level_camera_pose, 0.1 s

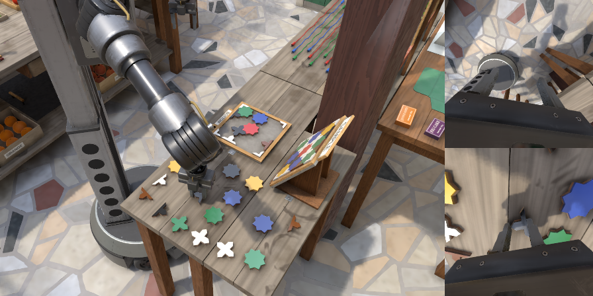R -83 1059 731, 0 100 0, 96 0 -29, 33. L -168 895 1510, 0 100 -1, 99 0 -11, 80. Base. Camera 1879, 0 75 66, 100 0 0
R479765433500600500596500471033 L458724628500600499599500489080 B500500500

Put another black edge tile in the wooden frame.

R480761433500600500596500471021
